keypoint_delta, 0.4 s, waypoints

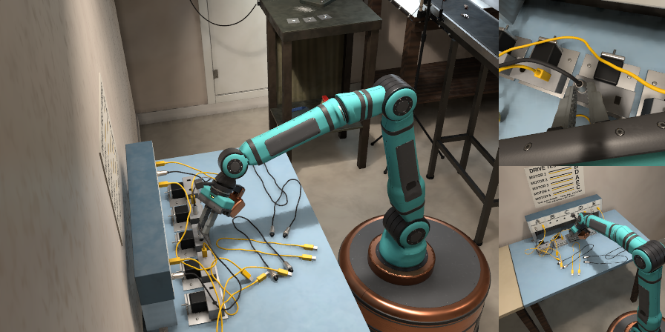R -193 1198 1316, -45 79 -42, -67 2 74, 16. Base. Camera 1283, -2 59 81, 100 4 0

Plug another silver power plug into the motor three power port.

R500512500489501513511500488
